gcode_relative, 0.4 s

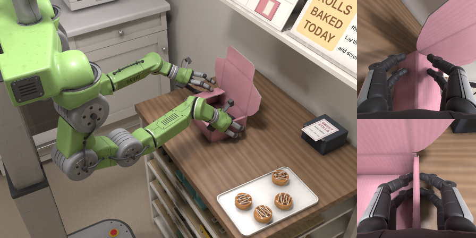R 662 -99 890, 73 0 -69, 0 -100 0, 6, tips 19 -10 144, 18 12 144, -18 11 144, -18 -11 143. L 663 121 942, 74 -52 -43, 0 -64 77, 42, tips 18 29 146, 18 -29 147, -18 -29 147, -18 32 146. Base. Camera -59 -1092 1973, 33 69 -65, 89 -45 -3

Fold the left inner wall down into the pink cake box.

T1 G91 G1 X0.0 Y0.0 Z0.0 A0.0 B0.0 C0.0 S0.0
T2 G91 G1 X1.5 Y-8.5 Z-5.2 A11.1 B-0.1 C-0.5 S31.8
T2 M100 (thumb) 0.0 -5.1 0.0
T2 M100 (index) 0.0 5.1 0.1
T2 M100 (middle) 0.0 5.1 0.1
T2 M100 (ring) 0.0 4.5 0.8
